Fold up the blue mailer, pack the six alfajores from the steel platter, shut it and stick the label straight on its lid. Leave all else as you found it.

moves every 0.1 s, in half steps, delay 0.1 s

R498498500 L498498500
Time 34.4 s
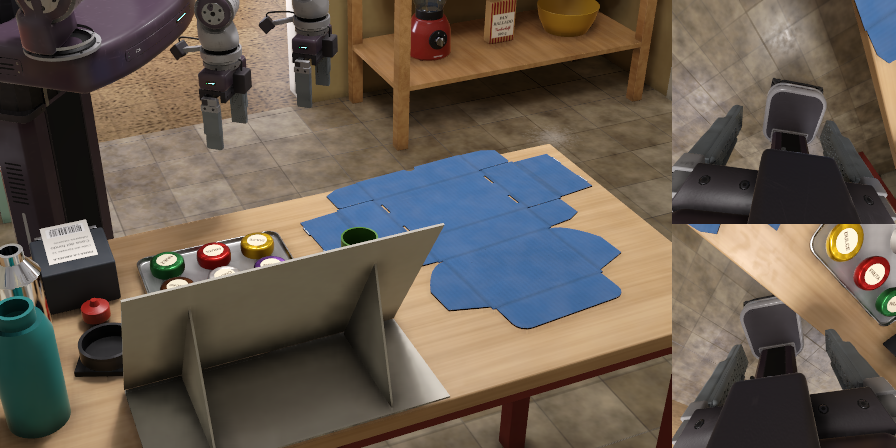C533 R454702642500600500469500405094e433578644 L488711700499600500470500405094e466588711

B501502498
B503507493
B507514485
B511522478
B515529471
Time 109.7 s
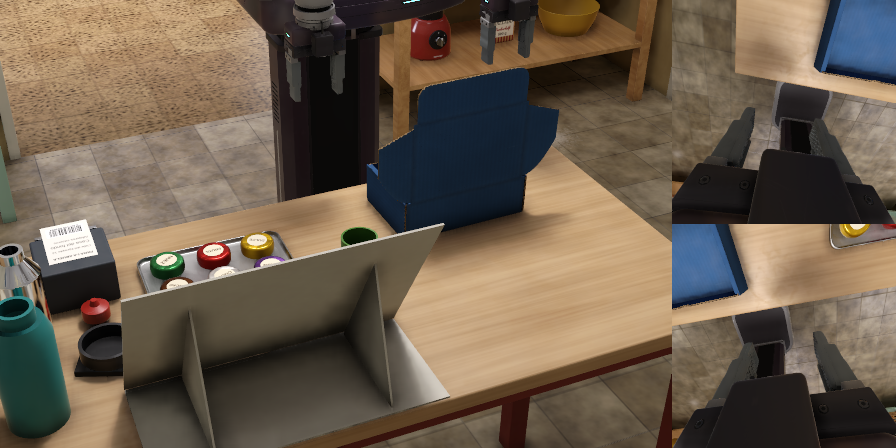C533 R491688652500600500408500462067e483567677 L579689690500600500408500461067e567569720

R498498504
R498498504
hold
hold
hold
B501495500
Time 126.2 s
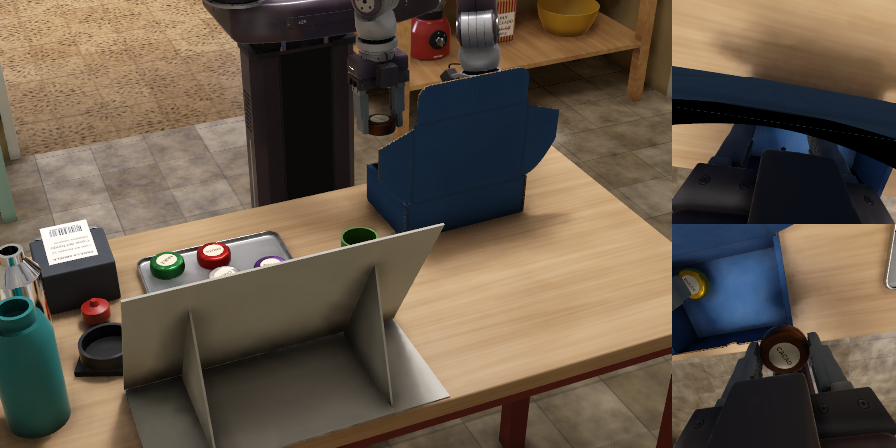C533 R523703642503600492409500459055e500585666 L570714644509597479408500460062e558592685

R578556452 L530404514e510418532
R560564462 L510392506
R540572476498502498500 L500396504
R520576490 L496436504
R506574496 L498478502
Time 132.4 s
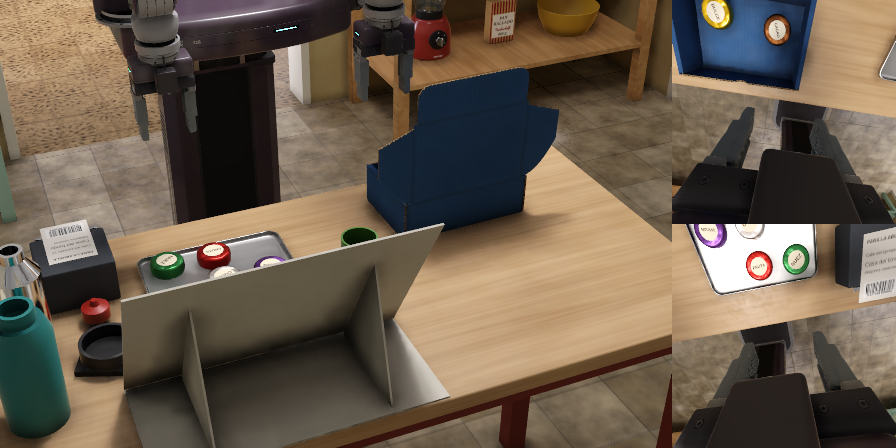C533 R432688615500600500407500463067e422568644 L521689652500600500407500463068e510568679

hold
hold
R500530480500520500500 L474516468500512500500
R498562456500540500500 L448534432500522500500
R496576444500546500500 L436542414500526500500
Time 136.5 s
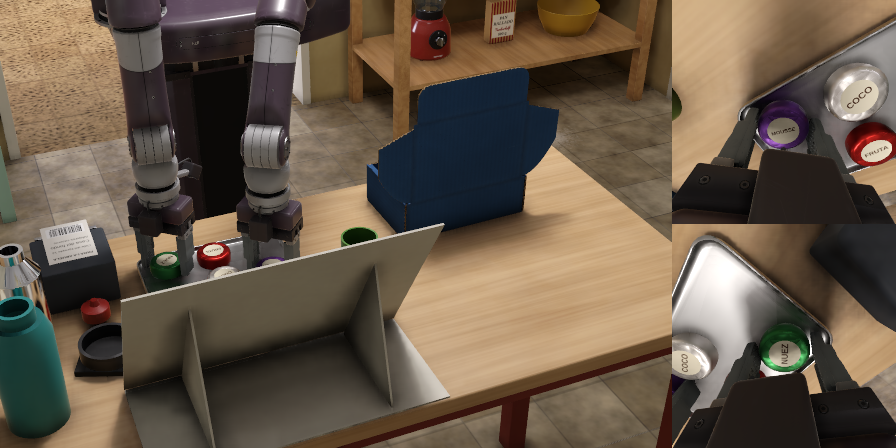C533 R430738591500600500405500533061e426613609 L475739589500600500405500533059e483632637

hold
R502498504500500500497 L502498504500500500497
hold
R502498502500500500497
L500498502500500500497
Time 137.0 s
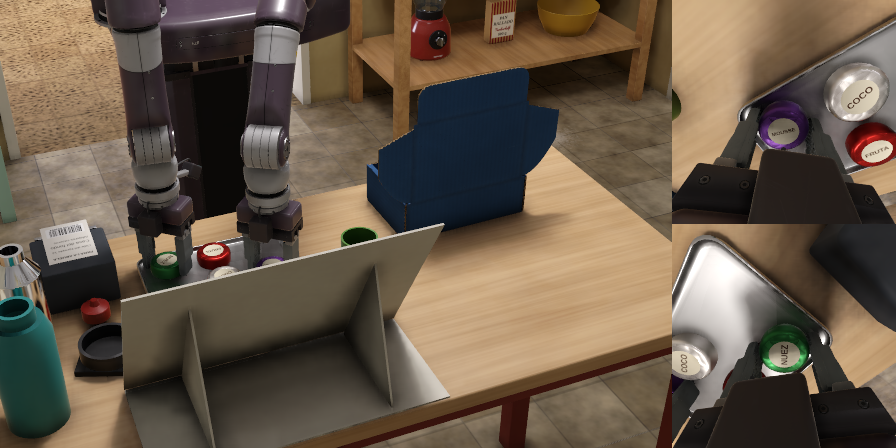C533 R430738591500600500406500533056e426613609 L475740589500600500405500533055e483632637

hold
R500498502500500500497
hold
hold
hold
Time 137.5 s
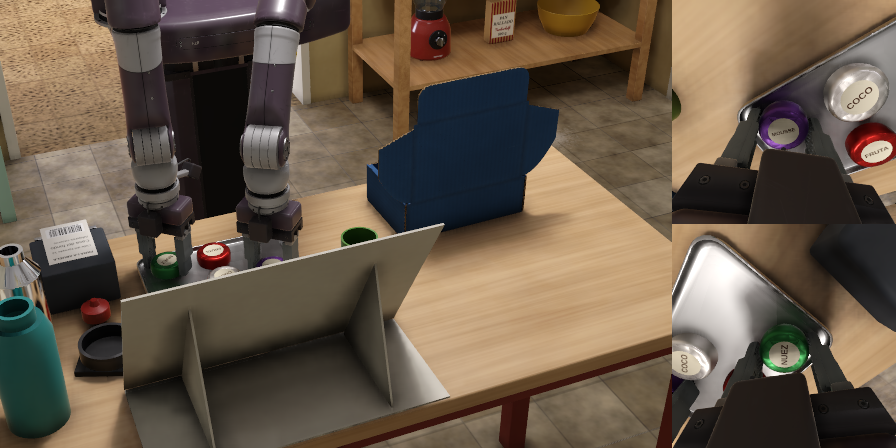C533 R430738591500600500406500533055e426613609 L475740589500600500405500533055e483632637

hold
L502496504
R502496504
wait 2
R500498502
hold
R500486502 L500486504
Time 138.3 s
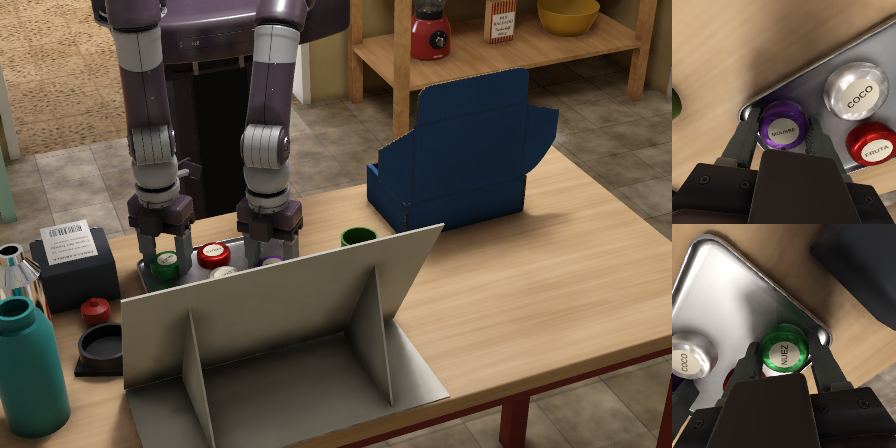C533 R430738591500600500406500533055e426613609 L475739589500600500405500533055e483631637

R500466502 L500466504
R502448502 L500446502
R502434502 L500434504
R500424502 L502424504
R500420502 L502418504500500500500
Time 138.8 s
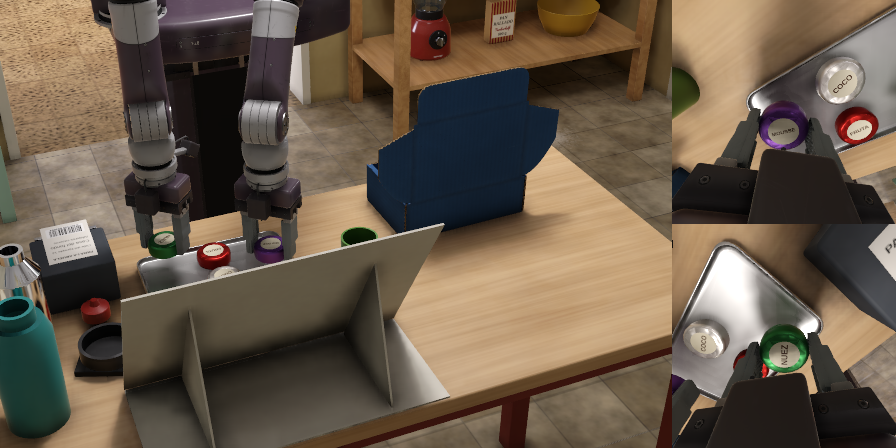C533 R430724591500600500406500533055e425600614 L475725589500600500405500533055e483618638

R502420514500490500500 L516424522500494500500
R506426536500470500500 L540444554500484500500
R508430552500456502500 L558456578500476500500
R510434558502452502500 L564462588502472500500
R508434558502452500500 L564462590502472500500
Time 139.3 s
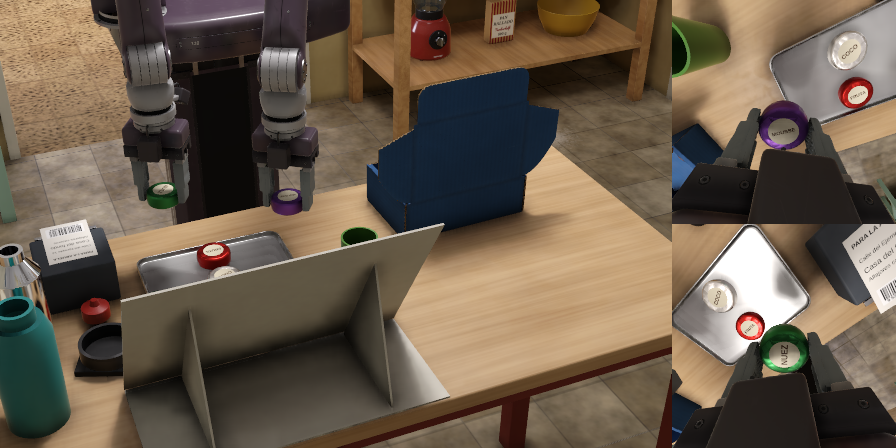C533 R431704601500600499400500505055e425582627 L486710603500600499402500517055e490597646

R506434556502454500500 L562462588502472500500
R508434556502452500500 L562462586502472500500
R508434556502452500500 L564462588502472500500
R506450544502462500500 L566462588502472498500
R502476524 L566464588502472498500
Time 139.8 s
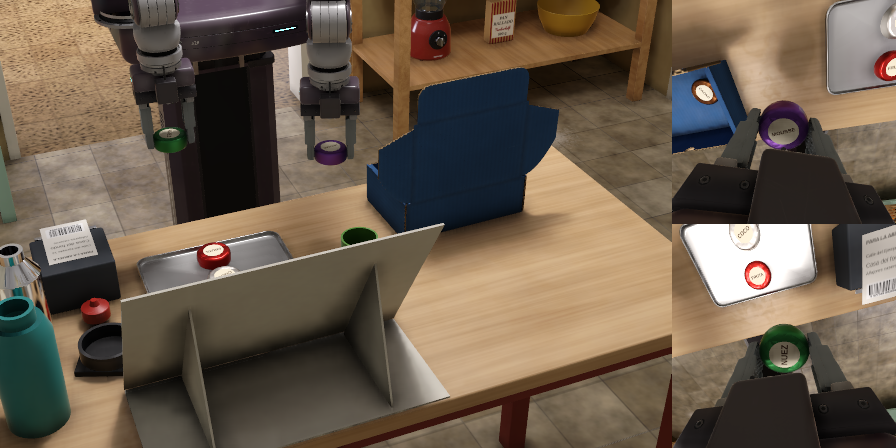C533 R433688614500600500406500465055e423568644 L502700626500600499400499491055e500581660

R502494506500496500500 L562464586502474500500
L562462586502474500500
L564462588502472498500
L564464590502472498500
L548472572502478498500
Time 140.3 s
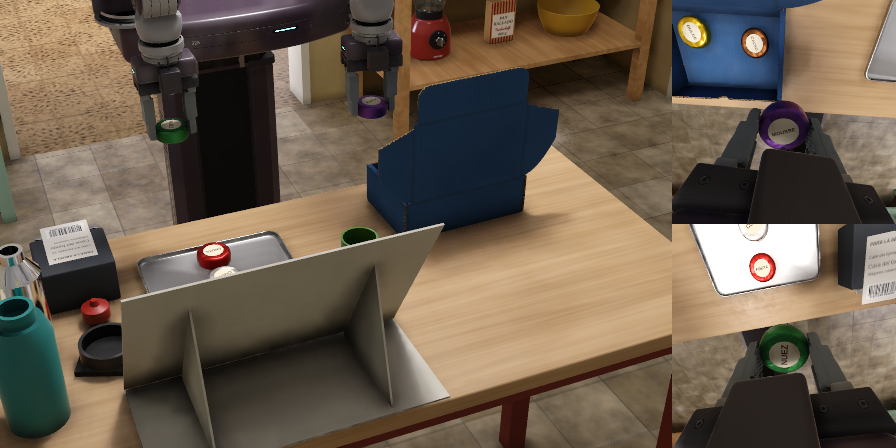C533 R434687615500600500407500463055e423568644 L519691649499600499406499467055e509569677

L524486536
hold
hold
L500498500502500500500
hold
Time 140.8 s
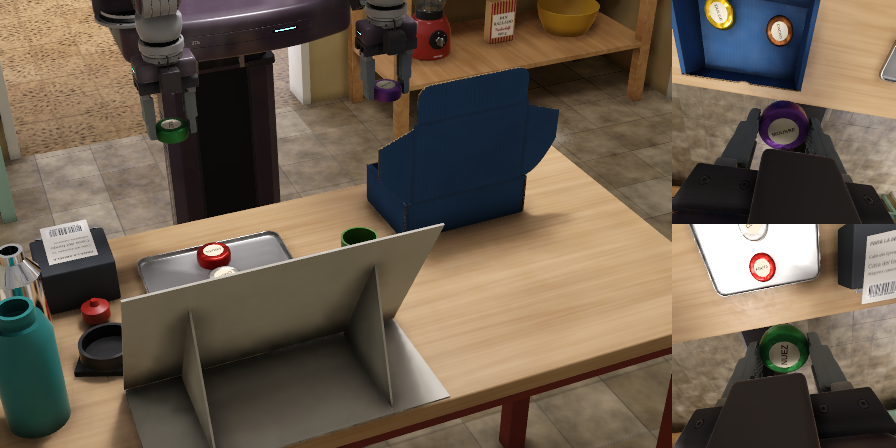C533 R434688615500600500407500463055e423568644 L522689653500600500407500463055e511568681

hold
B499503500
B498513501
B496526502
L506500506 B494539503
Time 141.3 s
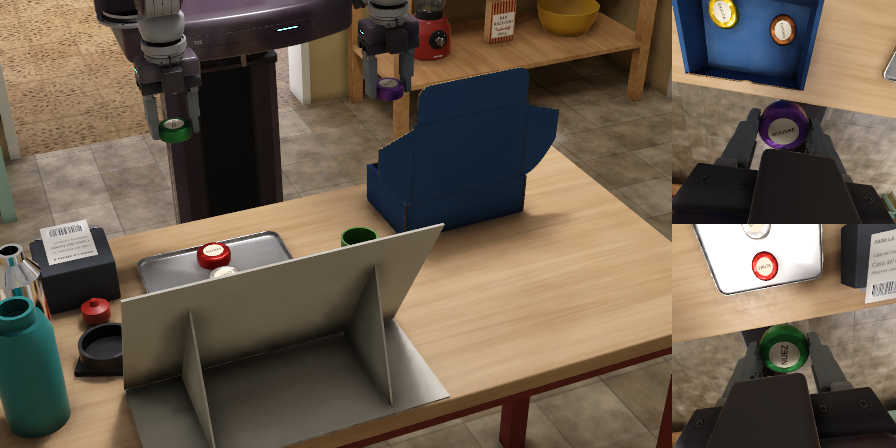C533 R437688617501600500407501463055e428568647 L526689655501600500407501463055e516568684

B492549504
B491557505
B490560505
B490559505
B491555504
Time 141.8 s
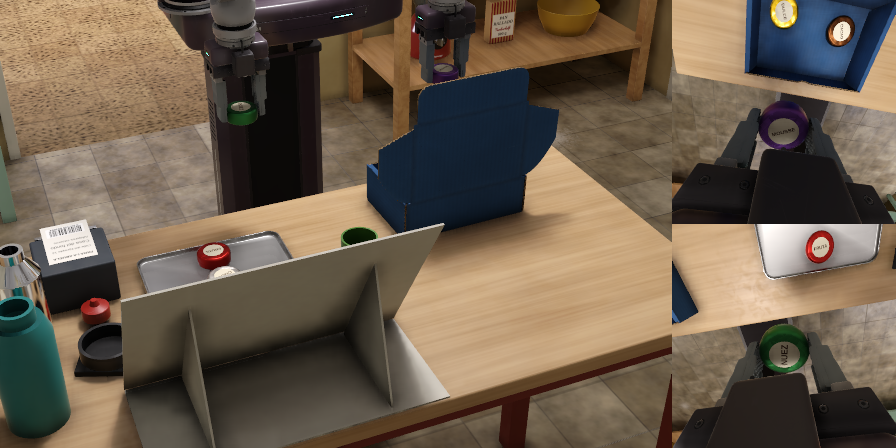C533 R466687634500600500408500461055e454568663 L554689673500600500408500461055e541568700

B492547504
B494537503
B496524502
hold
hold
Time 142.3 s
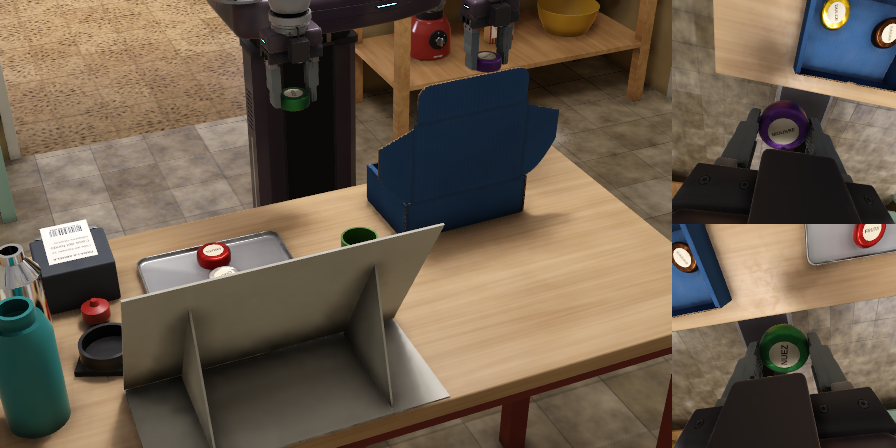C533 R482687643500600499408500460055e469568671 L570689684499600500408499460055e556568710

hold
hold
hold
hold
hold
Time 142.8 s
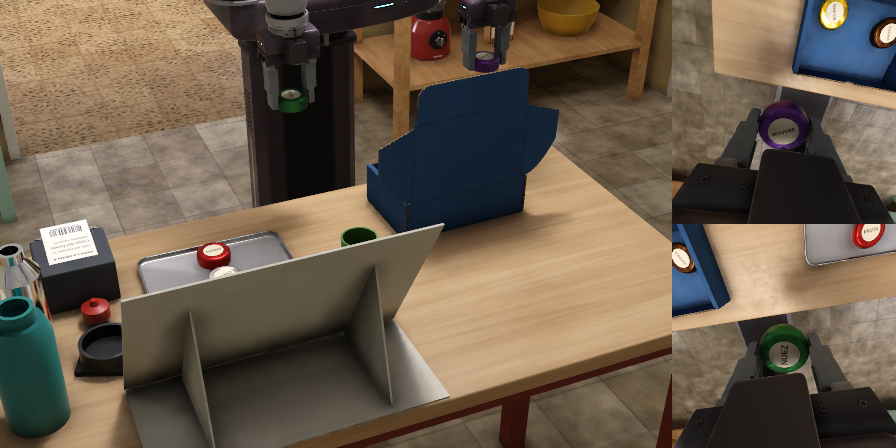C533 R481687642500600500408500460055e469568671 L569689683500600500408500460055e556568710

hold
hold
R544514506 L476522466
R594530510 L456546430
R612538508 L448556414
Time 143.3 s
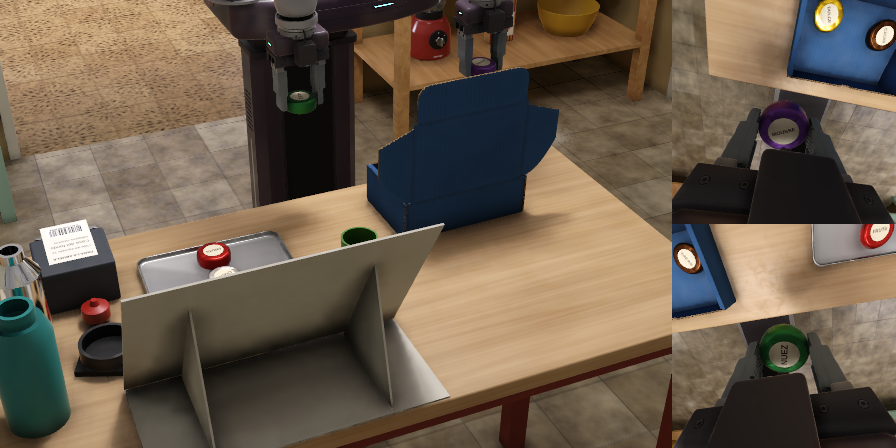C533 R491691643500600499408500461055e476571670 L564694676500600501408501460055e555573702

R612538508 L452552420
R612538512500498498500 L466532452
R604534514 L484510486
R566520512
hold
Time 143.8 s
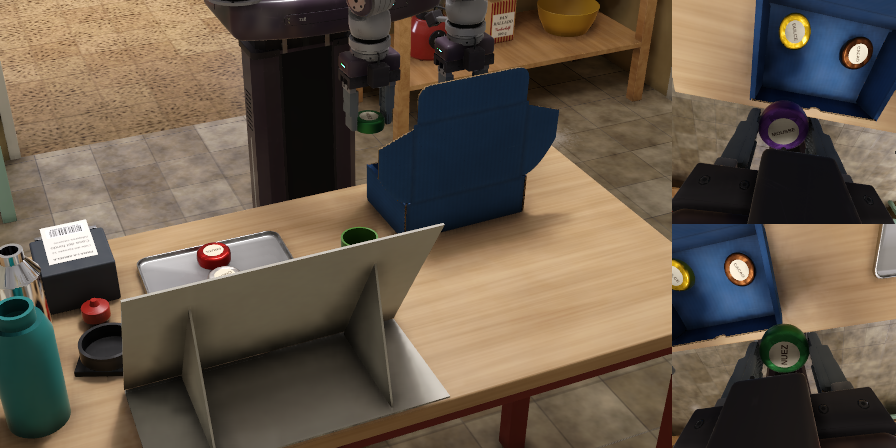C533 R517700645499600500408499460055e494581668 L557701665500600500408500460055e551580692

R502498502 L498498500
hold
hold
hold
L506538484
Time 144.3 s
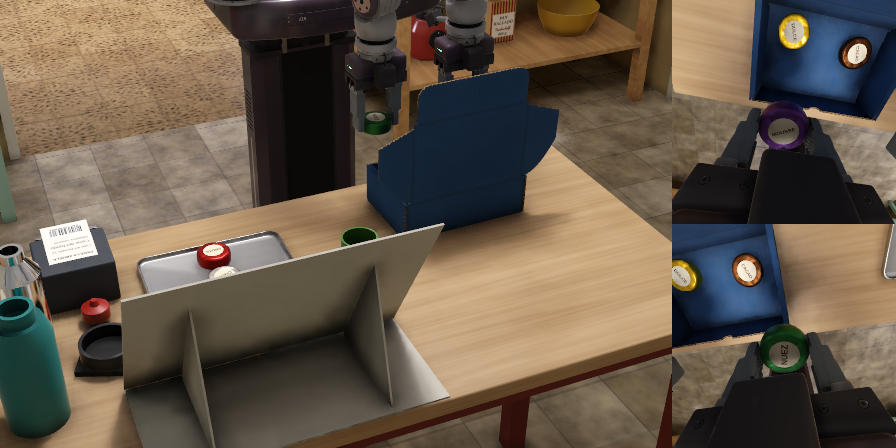C533 R518700645500600500408500460055e494581668 L557701664500600500408500460055e551580692

L510580468
R500500500 L508594468
L504588478
L502580492
L500578500
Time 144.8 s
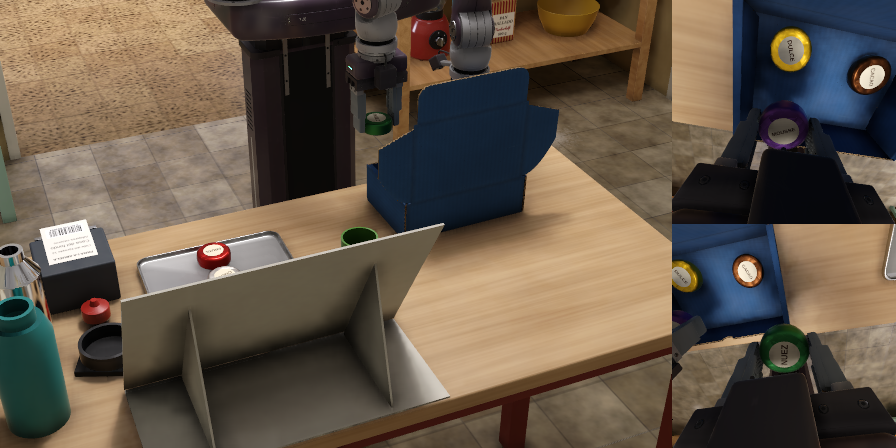C533 R518700645500600500408500460055e494581668 L559724658500600501408500460055e554600679

L502566506
L504552508
L504542510
L504536512498498498507
L504520508
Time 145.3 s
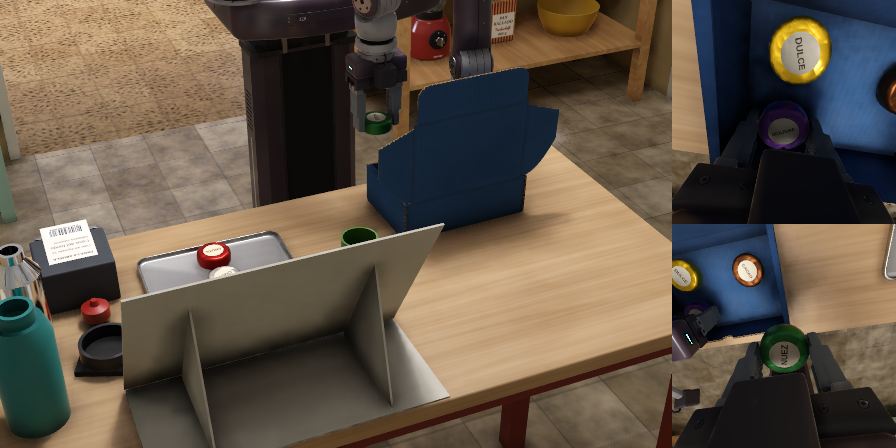C533 R518700645500600500408500460055e494581668 L560739660500600500409500460062e556613674

L500504504500500500500
hold
hold
hold
L500494500
L498480500
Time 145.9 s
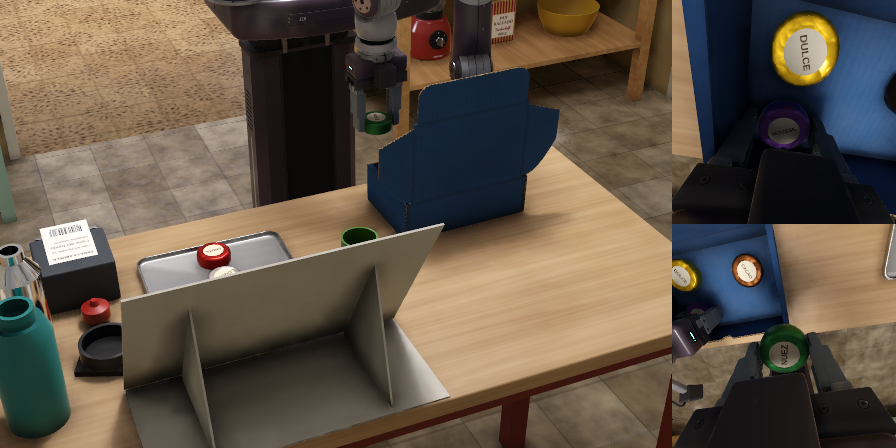C533 R518700645500600500408500460055e494581668 L560739660500600500409500460062e556613674

L496462500
L496444498
R498498502 L496432496
L494422492
R504502502 L500420496
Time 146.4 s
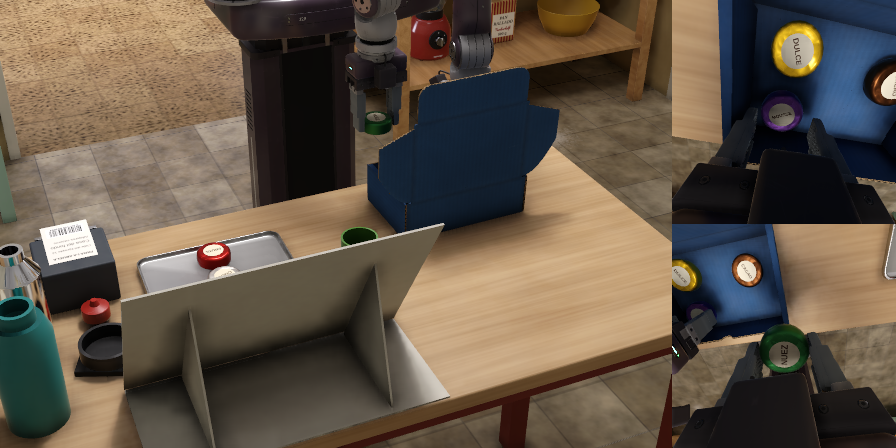C533 R518700645500600500408500460055e494581668 L559726659500600500409500460062e554599679

R530526502 L530424512
R558552502 L558428526
R568568502 L552420524
R562572502 L530402514
R536572504 L510392508
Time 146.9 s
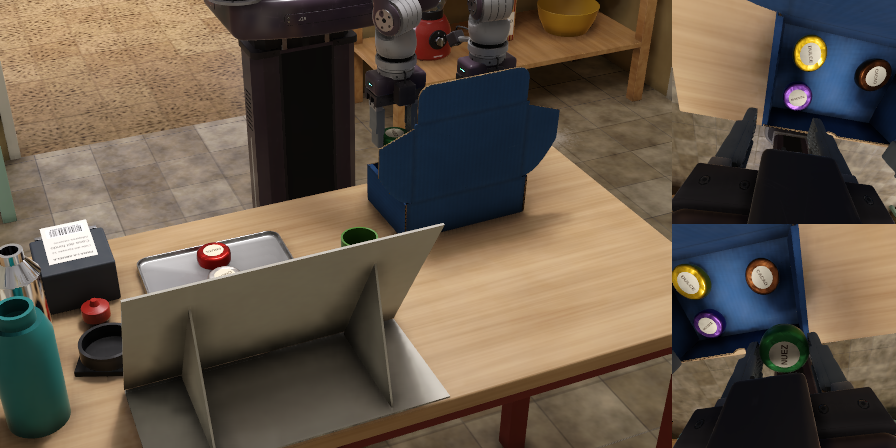C533 R530712645499600500408499460055e506595666 L569705662500600499408500460062e558581692

R514570504 L498398504
R504570502 L496436502
R498568500 L498478502
R494558498
R492544498
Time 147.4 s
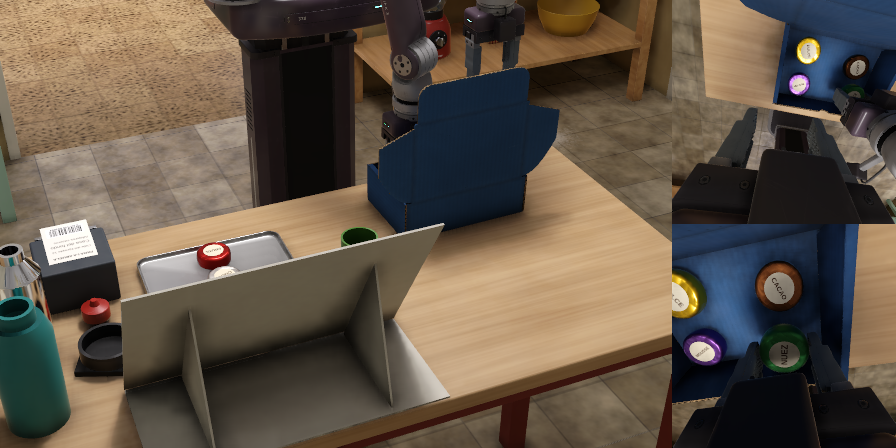C533 R533731645499600500408500460055e512611662 L569688663500600500409500460062e556573700

R490530498
R490524500500500498507
R492514502
R496504500 L498498500
hold
